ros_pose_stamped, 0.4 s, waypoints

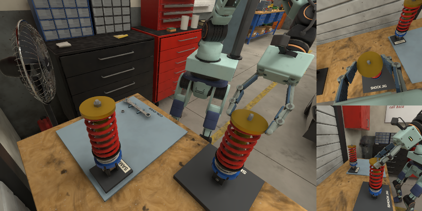R 603 237 298, 65 -19 -73, -28 -96 -1, 85. Base. Camera 993 166 552, -73 -35 -59, -47 88 5
pose: {position: {x: 0.6030, y: 0.2369, z: 0.2983}, orientation: {x: 0.921, y: -0.135, z: 0.362, w: 0.048}}
gripper: {position: 0.0849}
base: {forward: 0.0000, left: 0.0000, turn_left: 0.000}

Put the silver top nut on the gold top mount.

pose: {position: {x: 0.6013, y: 0.2371, z: 0.2967}, orientation: {x: 0.921, y: -0.135, z: 0.362, w: 0.049}}
gripper: {position: 0.1001}
base: {forward: 0.0000, left: 0.0001, turn_left: 0.000}
